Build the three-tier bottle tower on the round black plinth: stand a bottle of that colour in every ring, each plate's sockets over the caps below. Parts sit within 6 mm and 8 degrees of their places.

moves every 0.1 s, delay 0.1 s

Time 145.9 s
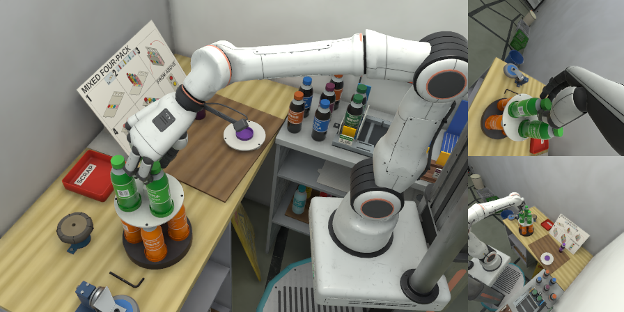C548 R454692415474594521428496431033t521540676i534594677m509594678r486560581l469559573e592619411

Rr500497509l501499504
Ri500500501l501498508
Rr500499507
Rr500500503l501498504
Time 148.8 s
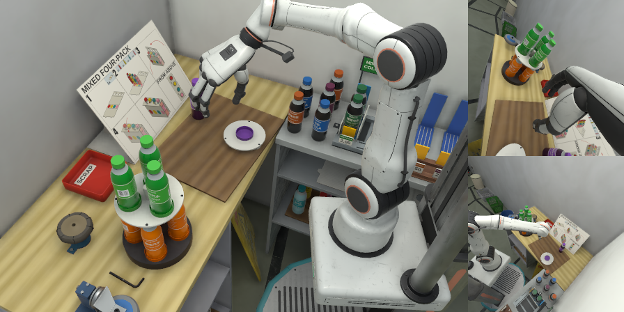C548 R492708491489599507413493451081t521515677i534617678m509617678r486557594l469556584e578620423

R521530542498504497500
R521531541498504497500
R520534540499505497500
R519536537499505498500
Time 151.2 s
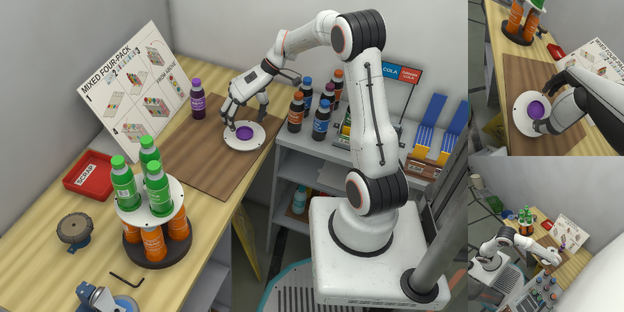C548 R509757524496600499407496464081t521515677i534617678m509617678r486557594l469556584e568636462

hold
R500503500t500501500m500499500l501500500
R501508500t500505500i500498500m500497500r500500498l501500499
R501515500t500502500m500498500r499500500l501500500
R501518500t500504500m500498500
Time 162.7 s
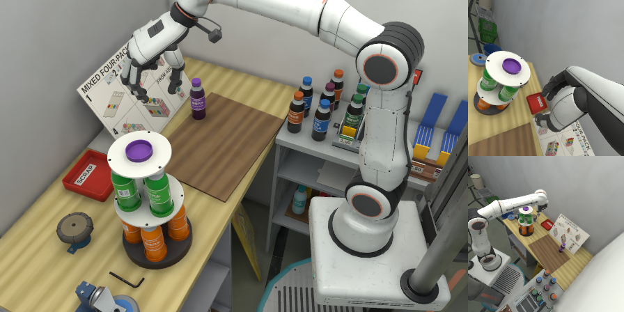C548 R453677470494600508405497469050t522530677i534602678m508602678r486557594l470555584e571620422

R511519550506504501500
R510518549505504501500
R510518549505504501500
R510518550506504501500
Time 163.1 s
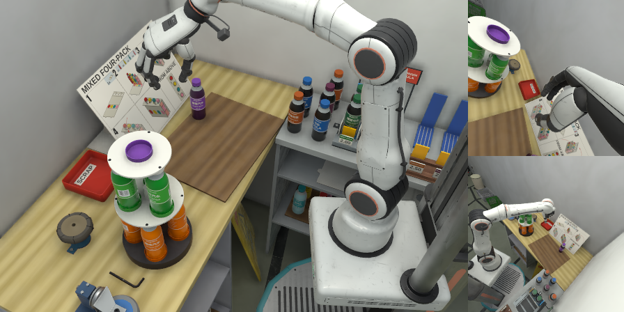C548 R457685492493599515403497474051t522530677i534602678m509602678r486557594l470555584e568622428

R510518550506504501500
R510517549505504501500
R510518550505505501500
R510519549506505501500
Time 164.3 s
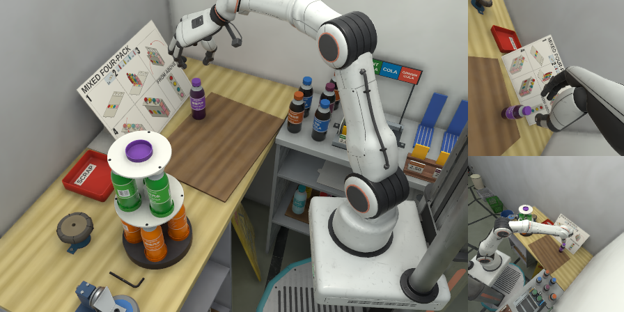C548 R468717551494594534400497491051t522530677i534602678m509602678r486557594l470555584e558633453

R501521502
R501514499
R500508498
R500504499
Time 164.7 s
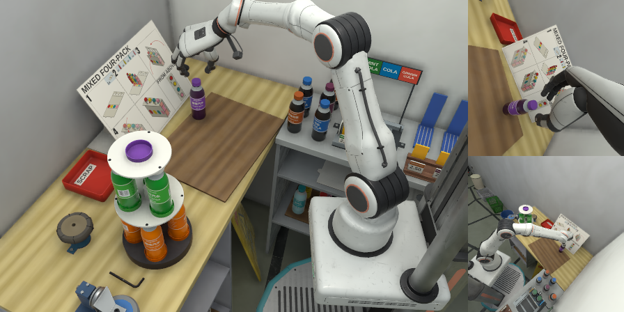C548 R468726553494594535400497491051t522530677i534602678m509602678r486557594l470555584e557635455

R500501498
R501500498
hold
hold
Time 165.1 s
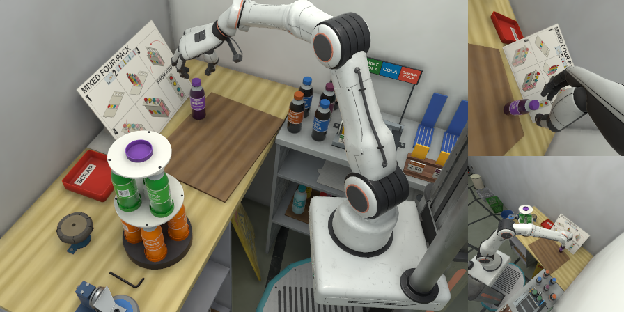C548 R468727553494593535400497491051t522530677i534602678m509602678r486557594l470555584e557635455

hold
hold
R500498498
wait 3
R500503498t500501500i500499500
R500508497t500508499i500496499m500496499r500500498l500500499
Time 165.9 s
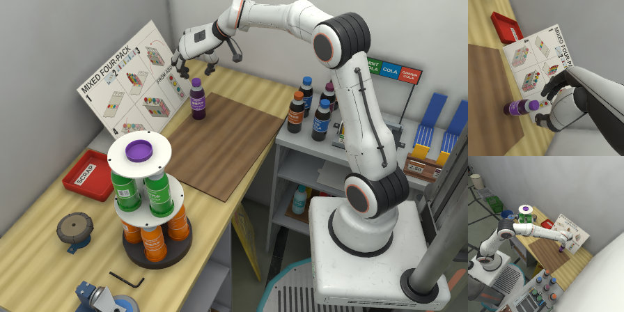C548 R467727553494593535400497491051t522530677i534602678m509602678r486557594l470555584e557635455

R500514497t500502500i500497500m500498500r499500500l500500501
R500516498t500505499i500497499m500497499r500500499l500501500
R501517499t501513498i499493499m500494499r500501497l500501497
R501515499t500501500i500499500m500499500r501500500l501500500
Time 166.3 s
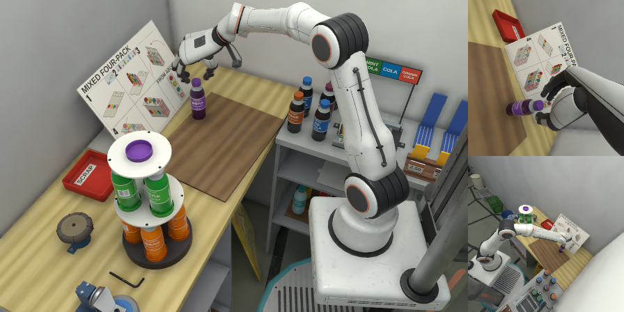C548 R467733552494594535400497491042t522536676i533598677m509599677r486557593l470556584e556636457

R501511499t500506499i500497500m500497500r500500498l500500499
R501506498t499492501i501504501m500503501r500500502l500500502
R501502499l500500501
hold
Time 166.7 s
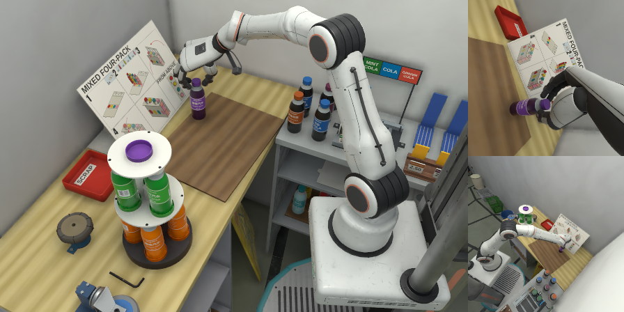C548 R467738552494593535400497491037t522539676i534597678m509597677r486557592l469556584e555637458

hold
Rt500502500i500497500m500497500
Rt500508500i500491500m500492500
Rt500511500i500488500m500488500
Rt500510500i500488500m500488500
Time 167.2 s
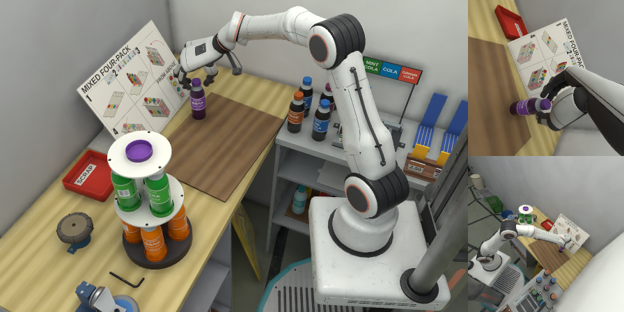C548 R467738552494593535400497491032t521540676i534593678m509593678r486557593l470556584e555637458

Rt500509501i500494500m500490500
Rt501503499i499498499m500499499
Rt502514495i498495497m499495496r500500497l501500497
Rt503524491i498490496m499490494r500500496
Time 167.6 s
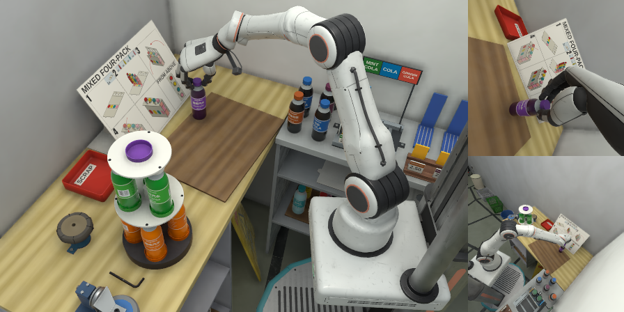C548 R467738552494593535400497491024t521543677i534587678m509589679r486557593l470556584e555637458

Rt503525491i498488496m499488494r500500496l501501496
R500493499t502525492i498486496m500487495r500500496l501501496
R501487499r500500496
R501479499r500501496l500501497
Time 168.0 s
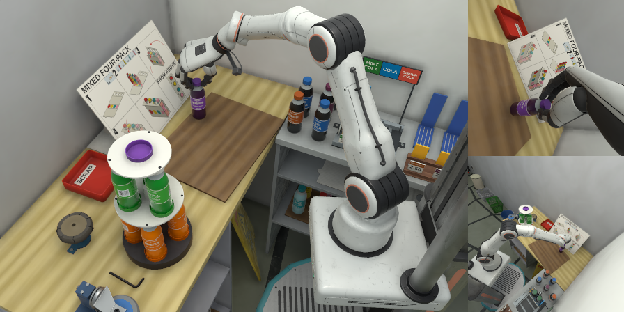C548 R467737552494594535400497491022t522545676i534587678m509588678r486557588l470557579e556636457

R501475498r499501496l500501497
R500478498
R500485499r499501496l500501497
R501492499
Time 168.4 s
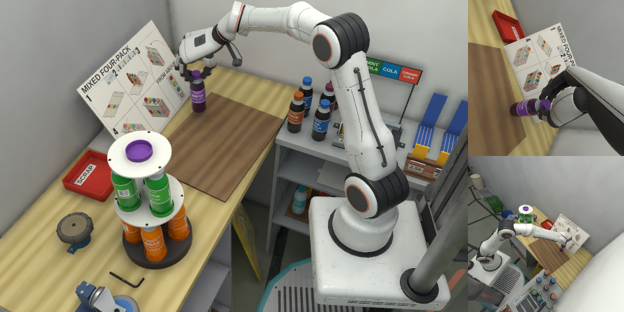C548 R467729552494593535400497491022t521545676i534587678m509588678r486558584l470558576e557635455

Rr500501497l500501497
R501498499r500502498l500501498
hold
hold
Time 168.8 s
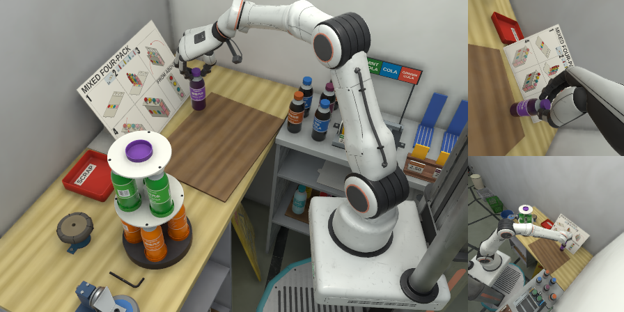C548 R467728552494593535400497491022t521545676i534587678m509588678r486559580l469559572e557635455

hold
R500491498
R500483498
R500471496
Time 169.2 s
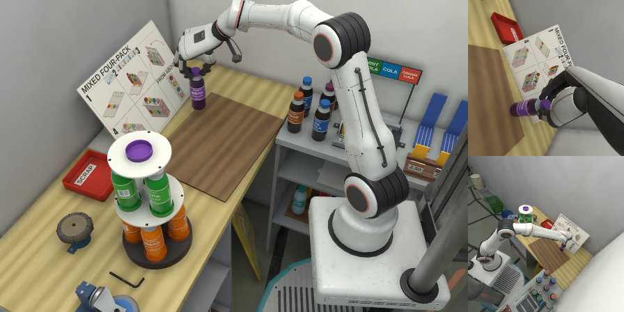C548 R467725552494593535400497491022t521545676i534587678m509588678r486560580l469559572e557634454

R500463493500499500500
R499453488500497500500
R499449483500495500500
R498448476500494500500
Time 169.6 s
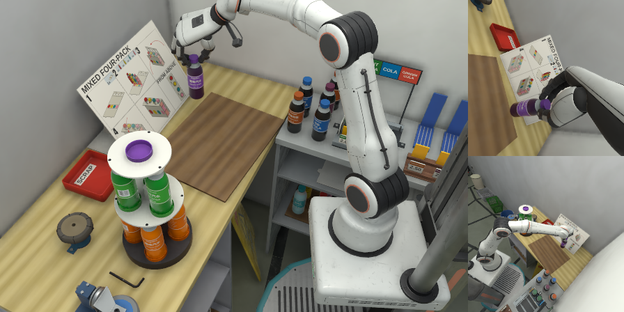C548 R466707547492593535401497487022t521545676i534587678m509588678r486560580l469559572e560630449

R497451470499494500500
R495455464499494500500
R494460460499493500500
R494464455499493499500
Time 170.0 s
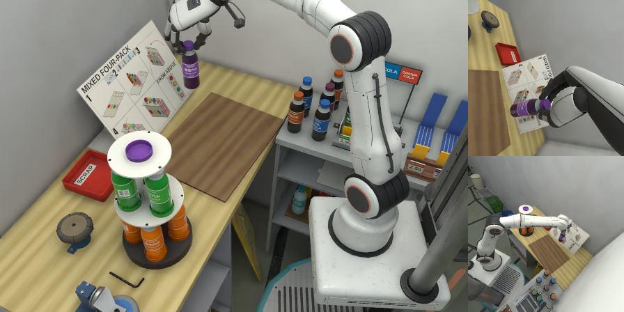C548 R464688533489593534403496478022t521545676i534587678m509588678r486560580l469559572e564626440

R494467453499493499500
R493469451499493500500
R493471451499493500500
R493472450499493500500
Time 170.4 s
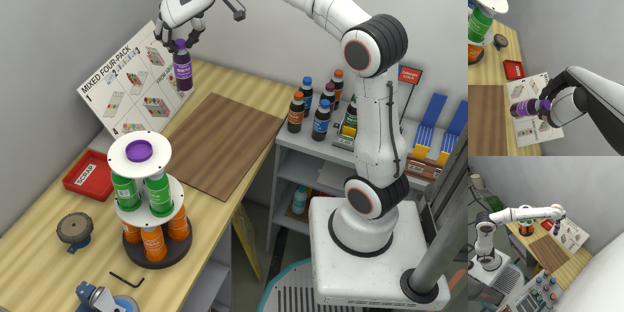C548 R461675513486593533405497468021t521545676i534587678m509588678r486560580l469559572e568622430

R493472451499494500500
R493472451498494499500
R493472452498493499500
R492472452499493500500
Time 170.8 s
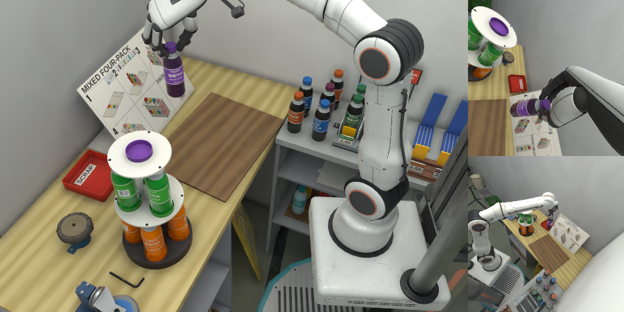C548 R458663492484594531409497459021t521545676i534587678m509588678r486560580l469559572e573620423

R493472452499493500500
R493472450499493500500
R493473452499493500500
R492472452499493500500
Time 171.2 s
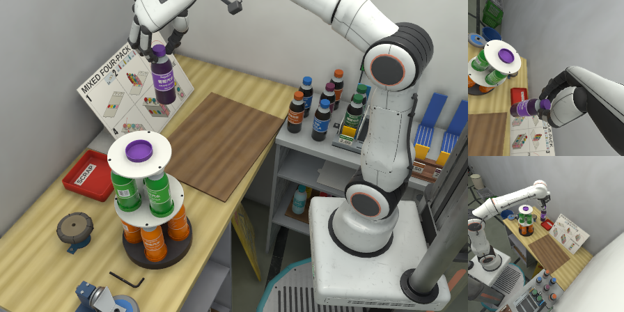C548 R454651470481594529413497450021t521545676i534587678m509588678r486560580l469559572e575620418

R493472453499494500500
R493472452499493500500
R493472451499493500500
R493474451498493500500
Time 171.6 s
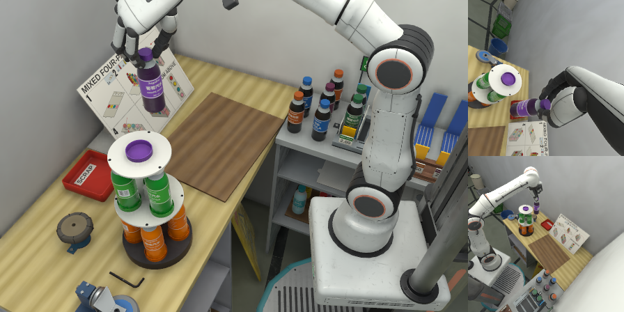C548 R451640450478594527419498442021t521545676i534587678m509588678r486560580l469559572e575619417

R493477451498493500500
R493485452499495500500
R493493454499496501500
R495505465499497501500
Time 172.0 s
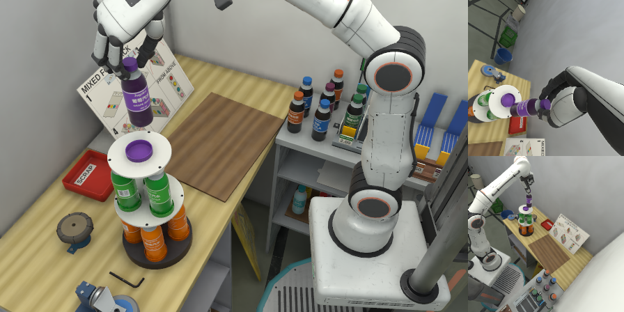C548 R447633426476594524424497435021t521545676i534587678m509588678r486560580l469559572e573620416

R498514478
R499517490
R501515497
R502509501
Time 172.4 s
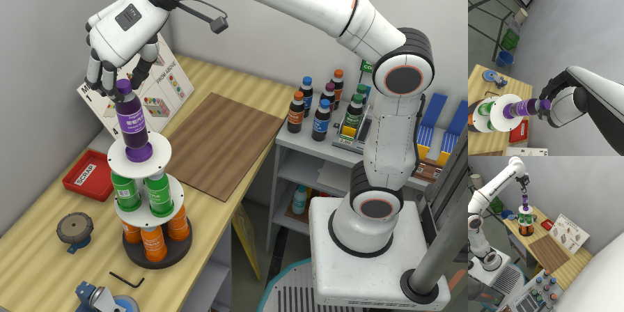C548 R446640422476594524424497435021t521545676i534587678m509588678r486560580l469559572e576619414

R501505501
hold
hold
hold
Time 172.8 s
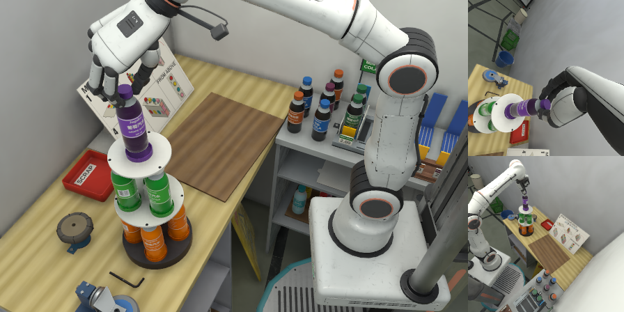C548 R446642422476594523424497435021t521545676i534587678m509588678r486560580l469559572e577619414

hold
hold
R502499501
R502499502
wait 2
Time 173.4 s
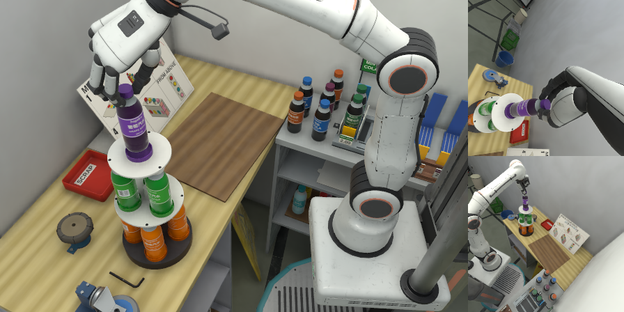C548 R446642423476594523424497435021t521545676i534587678m509588678r486560580l469559572e577619414

hold
R501504501
R501508502
R501511501
R501510500499500500500
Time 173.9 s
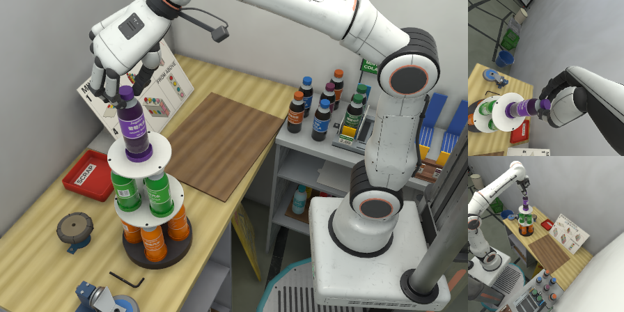C548 R446645423476594523424497435021t521545676i534587678m509588678r486560580l469559572e578619414

R502510500
R501508501t502519494i498490497m499490496r500501499
Rt501506499i499497499m500496499r500501500
Rt500499500i500501500m500501500r500499500
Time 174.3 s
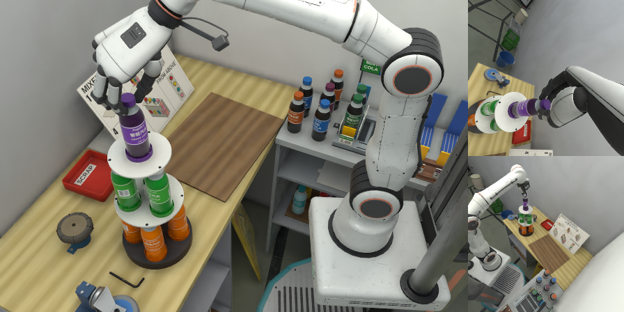C548 R446648423476594522424496435022t521544676i534587678m509588678r486561579l469559572e579619414

Rt500499500i500501500m500501500r500499500
Rt500499500i500502500m500502500
Rt500498500i500502500m500502500
Rt500494500i500507500m500506500r500500502l500499502
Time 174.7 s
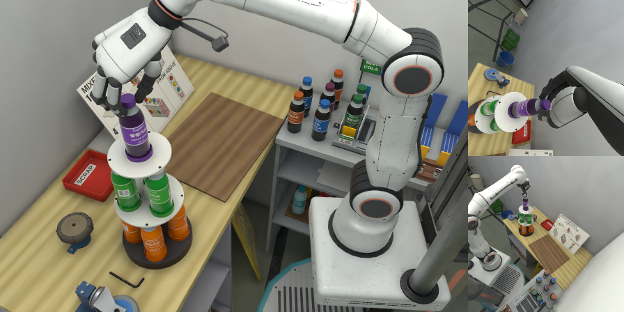C548 R446648423476594522424496435026t521542676i534589678m509591678r486560580l469559572e579619414

Rt500493500i500508500m500507499r500499505
Rt500496500i499505500m500505500l501497507
Rr500498509l501499504
Rl501498507
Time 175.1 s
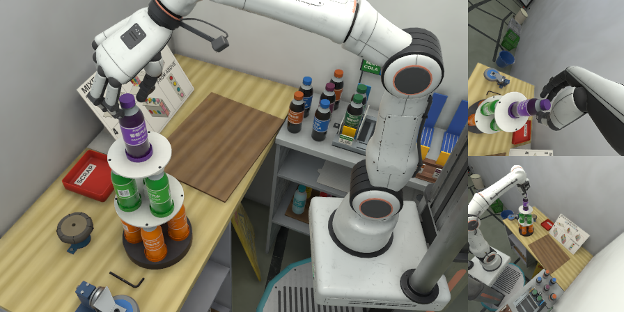C548 R446648423476594522424496435040t521536676i534597678m509597678r486558585l469557577e579619414

Rm500499500r500499506l501499506
hold
Rr500500503
Rl500500501
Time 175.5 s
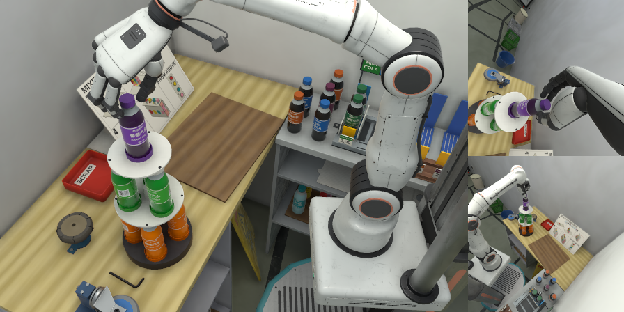C548 R446648423476594522424496435039t521536676i533596678m509597678r486557593l470556584e579619414

R501499500t500497500i500503500m500503500
R501493500t500492500i500509500m500508500
R502486500t500486500i500514500m500514500
R504475500t500484500i500515500m500515500
R509469500
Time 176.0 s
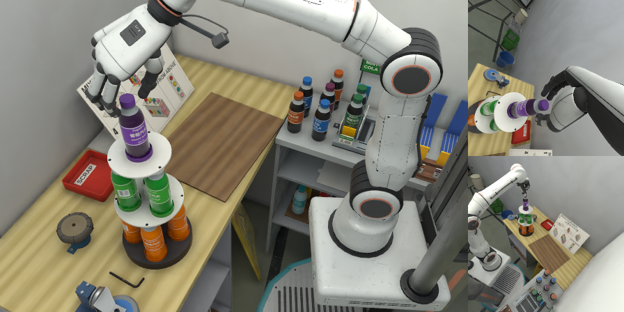C548 R446645423476594522424496435061t521526676i533608678m509608678r486557594l469556584e578619414

R526474499
R543485497
R550493496
R548497497
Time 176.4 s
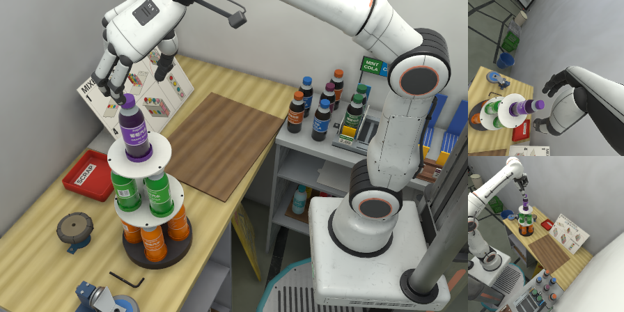C548 R459636422475594522424496435076t521517676i533615678m509615678r486557594l469556584e590619411

R539500498
R531501498
R522500499
R515500500
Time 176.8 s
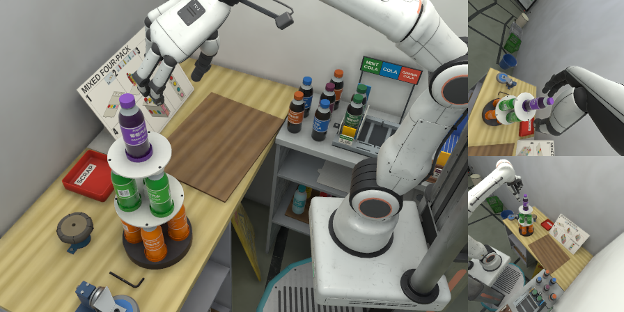C548 R475635421475594522424495435076t521517676i533615678m509615678r486557594l469556584e602621408

R509500500
R506500500
hold
hold
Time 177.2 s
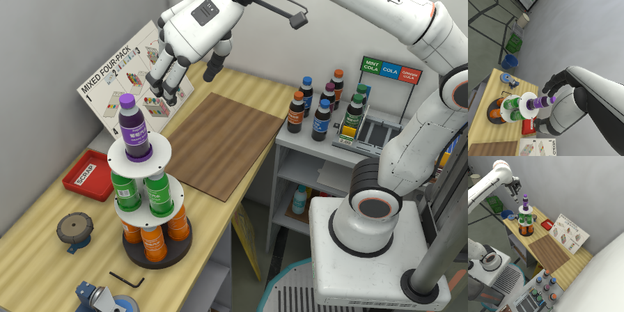C548 R479635420476594522424496435076t521517676i533615678m509615678r486557594l469556584e604621407

hold
hold
R500500500
hold
R500501500
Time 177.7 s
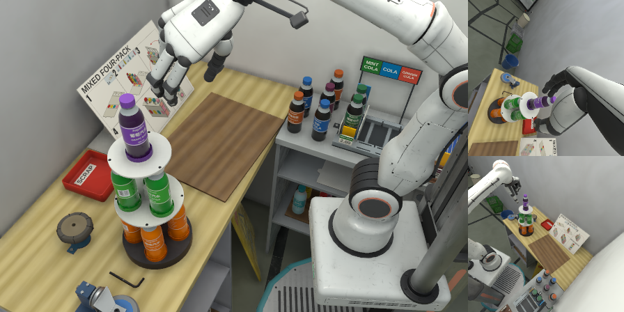C548 R478635420476594522424496435076t521517676i533615678m509615678r486557594l469556584e604621407

hold
R500500501
R500499501
hold
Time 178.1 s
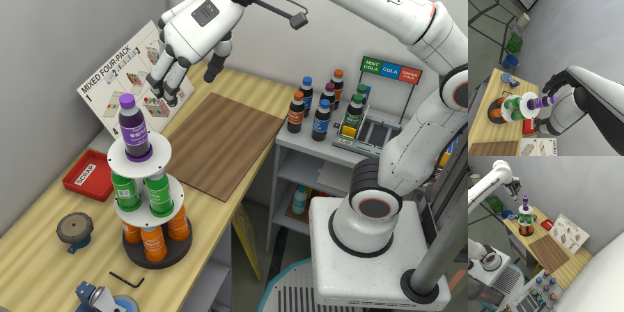C548 R478636420476594522424496435076t521517676i533615678m509615678r486557594l469556584e604621407

hold
hold
hold
hold
